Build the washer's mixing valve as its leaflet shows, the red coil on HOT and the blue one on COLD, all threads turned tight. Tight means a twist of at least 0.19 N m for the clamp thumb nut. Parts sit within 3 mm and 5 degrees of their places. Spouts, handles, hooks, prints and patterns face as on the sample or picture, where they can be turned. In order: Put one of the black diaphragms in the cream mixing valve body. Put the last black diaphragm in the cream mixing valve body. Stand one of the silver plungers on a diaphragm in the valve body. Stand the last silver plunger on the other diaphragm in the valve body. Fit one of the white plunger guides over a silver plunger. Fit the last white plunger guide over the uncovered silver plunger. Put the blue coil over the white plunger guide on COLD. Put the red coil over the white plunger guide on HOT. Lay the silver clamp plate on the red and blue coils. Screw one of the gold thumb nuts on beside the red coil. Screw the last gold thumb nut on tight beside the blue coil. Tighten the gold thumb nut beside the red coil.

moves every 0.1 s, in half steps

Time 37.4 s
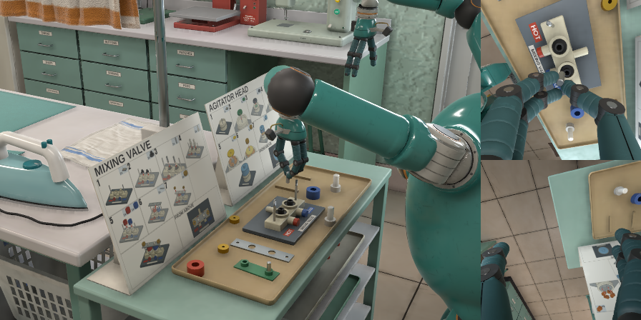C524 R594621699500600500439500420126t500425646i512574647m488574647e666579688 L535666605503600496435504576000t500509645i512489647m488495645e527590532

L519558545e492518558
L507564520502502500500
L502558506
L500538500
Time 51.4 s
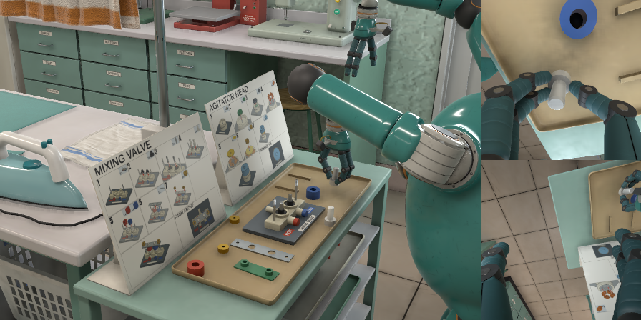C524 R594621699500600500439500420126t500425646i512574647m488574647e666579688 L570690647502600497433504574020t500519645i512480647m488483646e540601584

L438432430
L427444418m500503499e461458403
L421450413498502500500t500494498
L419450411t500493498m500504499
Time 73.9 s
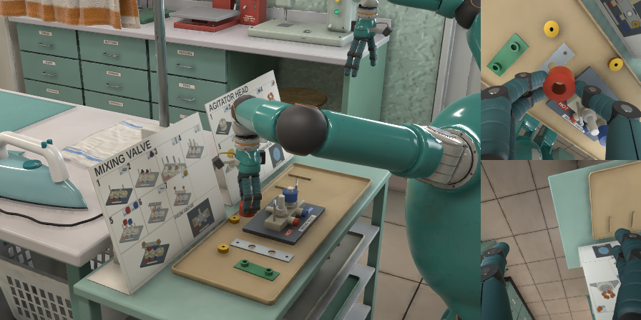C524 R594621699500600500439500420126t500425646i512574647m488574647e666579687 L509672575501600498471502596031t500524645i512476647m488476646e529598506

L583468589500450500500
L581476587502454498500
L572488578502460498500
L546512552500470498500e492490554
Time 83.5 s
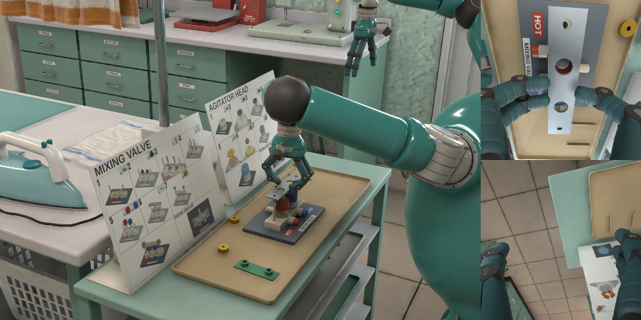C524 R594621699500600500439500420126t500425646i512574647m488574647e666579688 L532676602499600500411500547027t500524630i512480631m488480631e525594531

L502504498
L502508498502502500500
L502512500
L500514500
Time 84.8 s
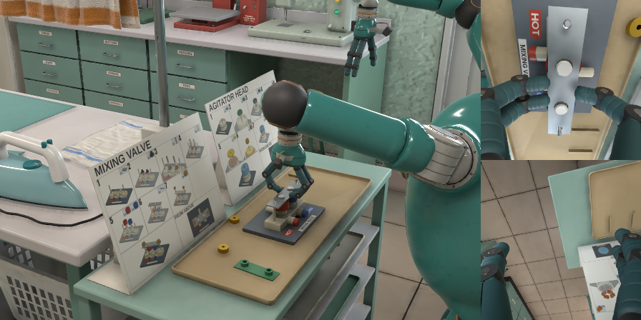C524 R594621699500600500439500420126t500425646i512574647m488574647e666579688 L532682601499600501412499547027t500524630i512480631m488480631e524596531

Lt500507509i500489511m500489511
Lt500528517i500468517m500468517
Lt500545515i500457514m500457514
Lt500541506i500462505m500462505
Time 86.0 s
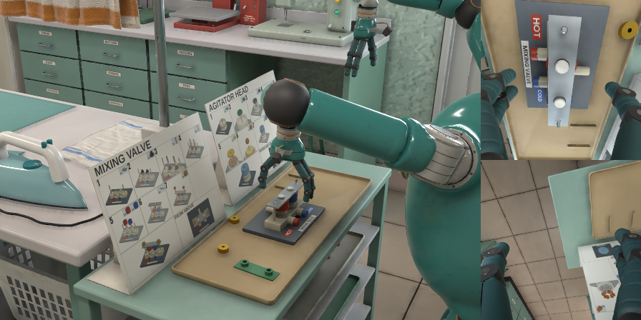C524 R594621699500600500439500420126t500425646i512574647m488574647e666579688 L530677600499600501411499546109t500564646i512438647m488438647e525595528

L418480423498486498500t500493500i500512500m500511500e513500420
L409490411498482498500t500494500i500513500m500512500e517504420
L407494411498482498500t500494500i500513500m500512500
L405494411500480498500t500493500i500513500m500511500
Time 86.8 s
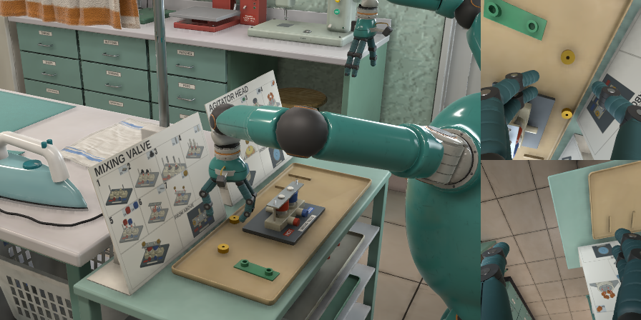C524 R594621699500600500439500420126t500425646i512574647m488574647e666578687 L495678565503600500402503521064t500547646i512467646m488465647e530600503

L479570483498486500500t500491500i500510500m500512500e490518510
L492562496500492500500t500489500i500505500m500505500e492510512
L500542500500494500500t500488500i500503500m500506500
Lt500488500m500503500
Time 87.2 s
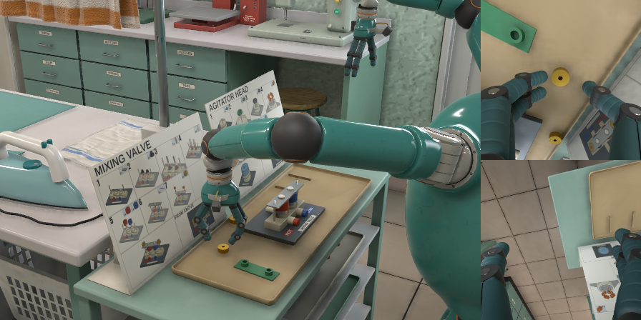C524 R594621699500600500439500420126t500425646i512574647m488574647e666579688 L492691563504600499401504513042t500534646i512476646m488474647e528603505

L500502500t500499500i500502500
Lt500496499i500504499m500505499
L500500500t500498500i500499500m500501500
L500508500500500502500t500494499i500501500m500503499
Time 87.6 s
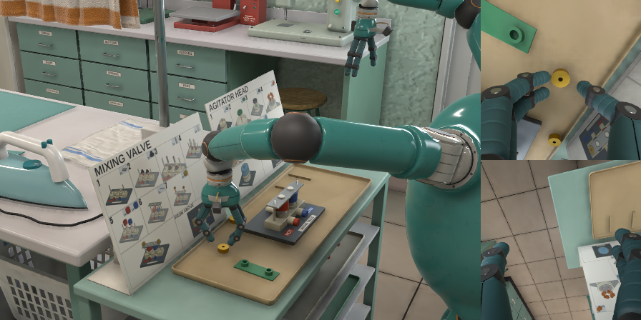C524 R594621699500600500439500420126t500425646i512574647m488574647e666579688 L492691563504600499401504513032t500528645i512479646m488479646e527604505

L500518502t500497500i500498501m500498500
L500526502i500501500m500501500
L500528502t500499500i500499500m500498500
L500522500
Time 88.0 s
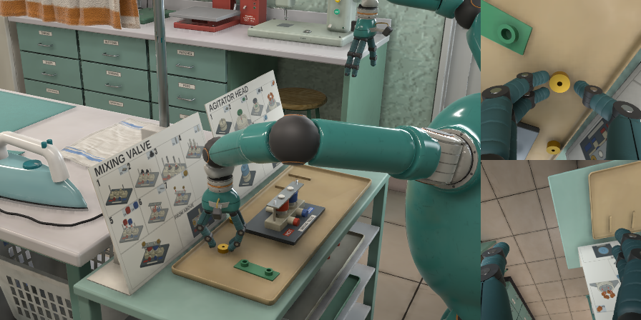C524 R594621699500600500439500420126t500425646i512574647m488574647e666579688 L492695563503600499401503513030t500525645i512478646m488478646e527605506

hold
hold
hold
Lt500496500i500504500m500504500
hold
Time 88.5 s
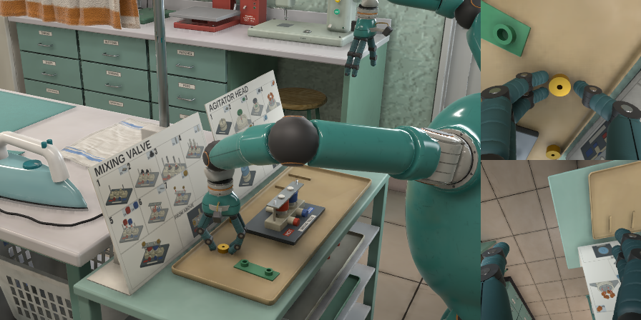C524 R594621699500600500439500420126t500425646i512574647m488574647e666579688 L492697563503600499401503513029t500524645i512478646m488478646e526606507

Lt500496500i500504500
Lt500496500i500504500m500504500
Lt500496500i500504500m500504500
Lt500498499i500502499m500501499
Lt500495498i500504499m500503499
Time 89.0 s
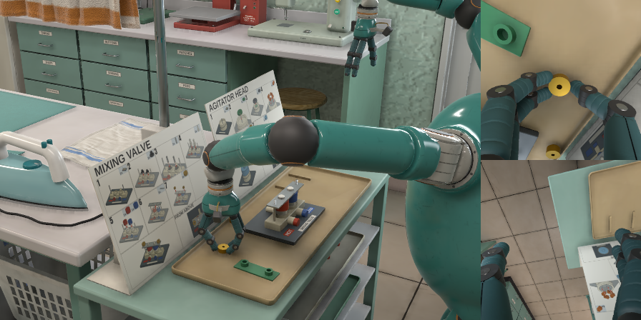C524 R594621699500600500439500420126t500425646i512574647m488574647e666579688 L492697563503600499401503513021t500520646i512482647m488482646e526606507

Lt500492497i500505498m500505498
L500492500
L500474502500498500500i500506498m500506498
L508450506500484500500
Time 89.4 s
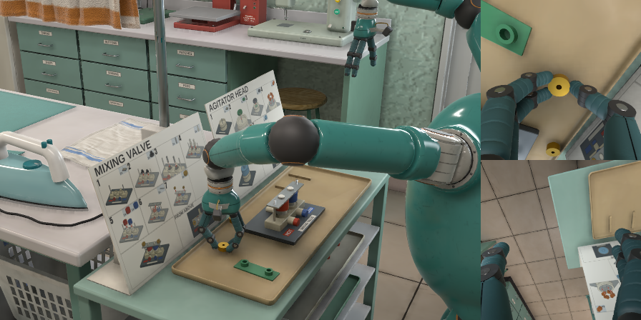C524 R594621699500600500439500420126t500425646i512574647m488574647e666579688 L492695563503600499401503512019t500518645i512482646m488482646e527605506

L522428515500462500500
L541424529500444500500
L563434546500432500500
L578448557500426500500e506468514
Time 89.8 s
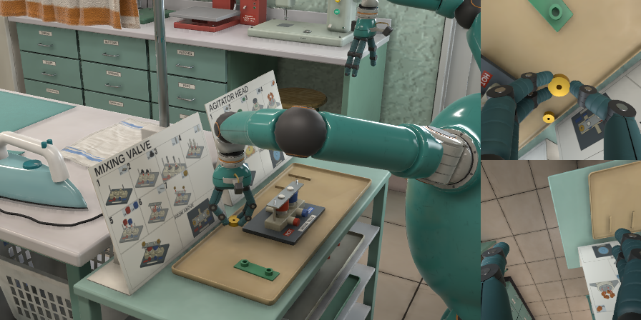C524 R594621699500600500439500420126t500425646i512574647m488574647e666579688 L500680570502600501403503475019t500518645i512483646m488482646e529599504

L586454563500422498500
L584460563500424498500
L582464561500428498500
L566478548502440498500
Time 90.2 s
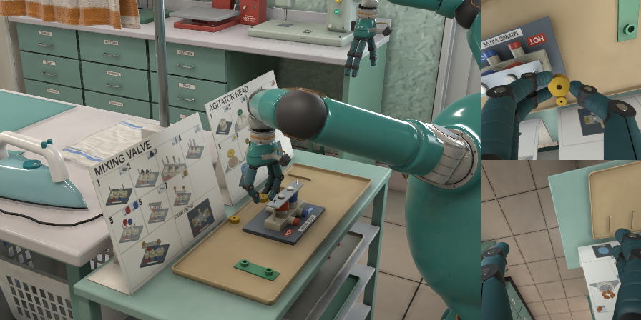C524 R594621699500600500439500420126t500425646i512574647m488574647e666579687 L518671583502600501430502429019t500518645i512483646m488482646e529593510

L541502529502456498500
L518516513500476498500
L506512504500490500500
hold
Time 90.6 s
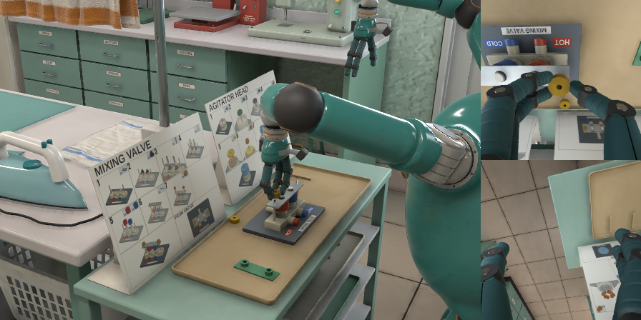C524 R594621699500600500439500420126t500425646i512574647m488574647e666578687 L524672587502600502447503415019t500518645i512483646m488482646e529592514

hold
hold
L498504498500500498500
L498508496498500498500
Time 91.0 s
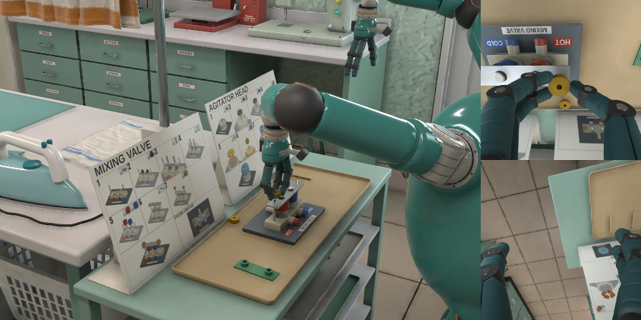C524 R594621699500600500439500420126t500425646i512574647m488574647e666578687 L524673587502600502447503415019t500518645i512483646m488482646e529592514

L498512496498500498500
L498514500e498500506
L500514500e500496506
L500510500e500498504
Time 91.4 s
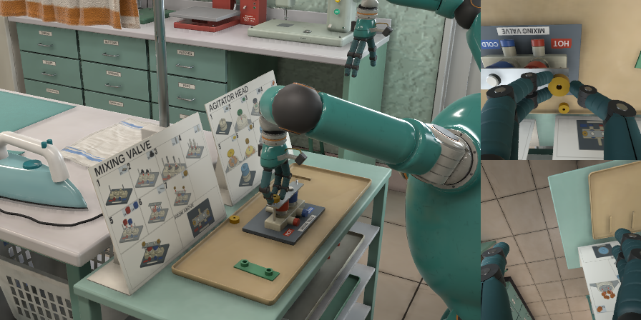C524 R594622699500600500439500420126t500425646i512574647m488574647e666579688 L524676586503600501447503415019t500518645i512483646m488482646e528593515

Le500500502
L500502500
hold
hold
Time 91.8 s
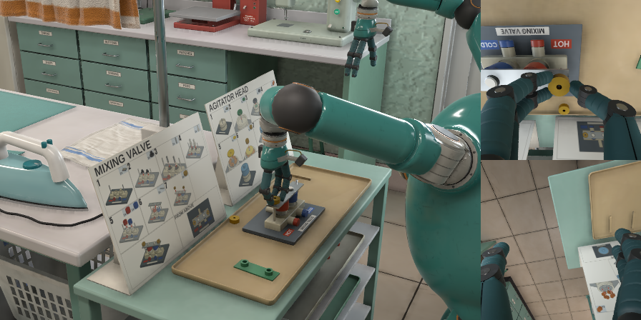C524 R594621699500600500439500420126t500425646i512574647m488574647e666579688 L524676586503600501447503415019t500518645i512483646m488482646e528593515

L500498500500528502500t500490496i500508497m500508498
L500498500500558502500t500481492i500516494m500515495
L500498500500586502500t500472485i500523490m500522491
L500498500500604500500t500473486
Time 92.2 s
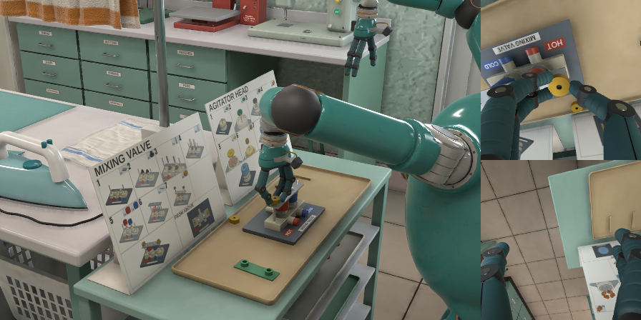C524 R594621699500600500439500420126t500425646i512574647m488574647e666579688 L524676586503600501419502441017t500517645i512483646m488483646e528594515

L500498500500614500500i500521491e498504506
L500498502500616502500t500475488i500520492m500520492
L500498502500616502500t500476488i500519492m500519492
L500498500498616500500t500477489
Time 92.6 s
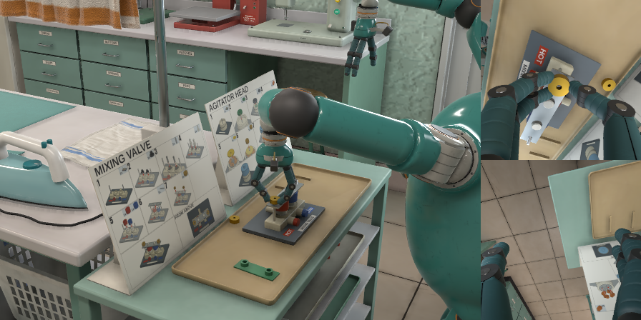C524 R594621699500600500439500420126t500425646i512574647m488574647e666578687 L523676587502600499402502521017t500517645i512484646m488483646e527595516

L500498500498616500500i500518493m500518493e496506504
L500498500500616502500t500478490
L502498498500616502500i500517493
L500498498500616502500e500502498
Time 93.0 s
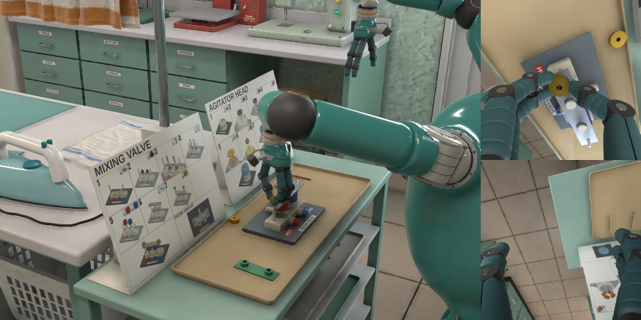C524 R594621700500600500439500420126t500425646i512574647m488574647e666579688 L524676587501600498442503582017t500517645i512484646m488483646e526597516

L500498498498616502500t500478490m500517494
L500498498498618502500t500479491i500515494m500516494
L500500498500616500500
L498498496500616500500t500480491m500515494e502502492
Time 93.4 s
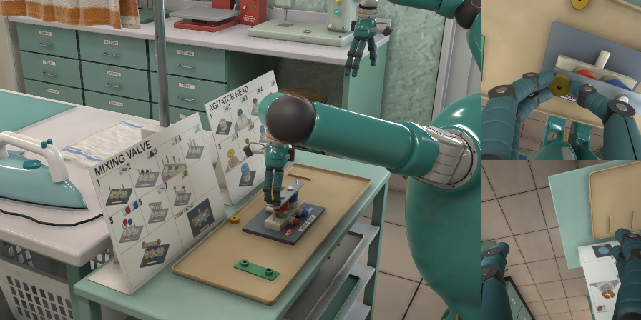C524 R594621699500600500439500420126t500425646i512574647m488574647e666579688 L524676587498600498534502594017t500518645i512484646m488484646e526599516

L498498496500616502500i500514494
L498500496498616502500t500481492i500513495m500514495
L498500496498616502500m500513495
L498498496500616500500e502502490
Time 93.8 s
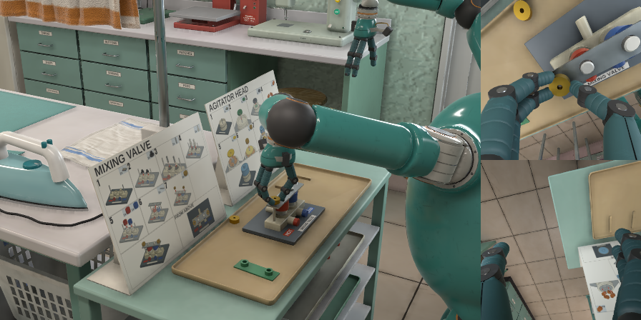C524 R594621699500600500439500420126t500425646i512574647m488574647e666579687 L524676587497600500593503536017t500518645i512484646m488484646e526600514

L496498498500614500500t500482492i500513495
L496500498500614502500m500512495
L496500498500616502500
L496500498498614502500e500504494
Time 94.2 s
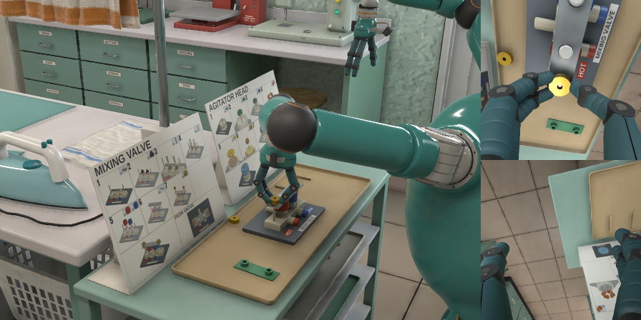C524 R594621699500600500439500420126t500425646i512574647m488574647e666579688 L524676587498600502589503454017t500518645i512484646m488484646e526601512

L496498498498596500500
L496498500500574500500
L496500500500542500500
hold
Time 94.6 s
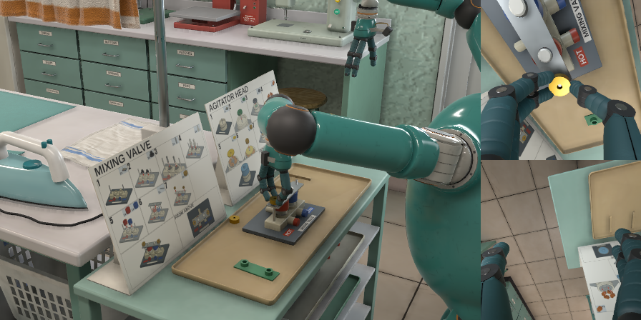C524 R594621699500600500439500420126t500425646i512574647m488574647e666579688 L524676586500600502552502414017t500518645i512484646m488484646e526602512

L498498500500502500500
hold
hold
L498500500500496502500t500486495i500510497m500510497
